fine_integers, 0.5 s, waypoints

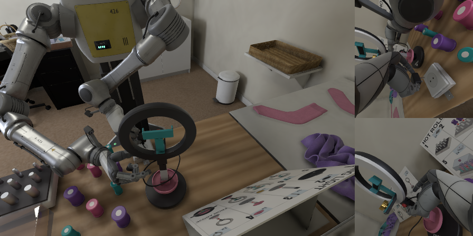R 716 -13 959, 20 98 0, 98 -20 0, 30, tips 13 19 134, 16 83 135, 7 47 80, -11 43 71. L 530 -14 887, -1 57 -82, -100 -1 0, 17, tips 16 -31 132, 16 -80 134, 7 -49 68, -11 -47 60. Base. Camera 1039 -24 1405, -70 26 -66, 37 93 -3
71589,-1292,95861,-13603,-11015,-13567,3017,1337,1864,13360,1615,8311,13528,663,4692,7977,-1073,4346,7145,53001,-1419,88734,-18874,18668,5958,1708,1552,-3107,13237,1623,-8006,13416,700,-4864,6765,-1076,-4661,6035,0,0,0

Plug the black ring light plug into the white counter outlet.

71588,-1274,95864,-13618,-11029,-13556,3035,1277,1828,13348,1603,8326,13524,664,4703,7962,-1074,4325,7069,53125,-2675,86525,-18047,17973,6920,190,1651,-7105,11237,2643,-2128,10242,702,-4825,6792,-1074,-4598,6045,-13,2,1
